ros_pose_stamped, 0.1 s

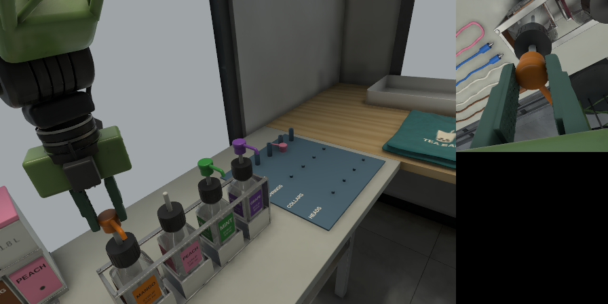R 808 270 230, 0 1 -100, -7 -100 -1, 27. Base. Camera 439 239 500, 78 -39 -49, -51 -85 -13
pose: {position: {x: 0.8084, y: 0.2697, z: 0.2305}, orientation: {x: -0.999, y: 0.035, z: -0.001, w: 0.003}}
gripper: {position: 0.0274}
base: {forward: 0.0000, left: 0.0000, turn_left: 0.000}

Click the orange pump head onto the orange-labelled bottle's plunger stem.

pose: {position: {x: 0.8084, y: 0.2697, z: 0.2175}, orientation: {x: -0.999, y: 0.035, z: 0.000, w: 0.003}}
gripper: {position: 0.0181}
